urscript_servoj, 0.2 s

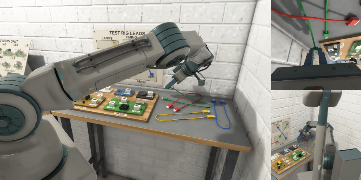R joints 22 71 47 54 -4 72 -104, 714 105 870, -13 64 -75, -96 -26 -5, 14. Torso joints 478. Base. Camera 50 -413 1204, 59 70 -40, 76 -65 -1
servoj([0.3824, 1.2404, 0.8281, 0.9397, -0.0706, 1.2645, -1.8079])
rq_move(223)
set_torso([0.478])
set_base([0.000, 0.000, 0.0000])

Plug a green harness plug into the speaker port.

servoj([0.3763, 1.1098, 0.7961, 1.1050, -0.1749, 1.1300, -1.8650])
rq_move(254)
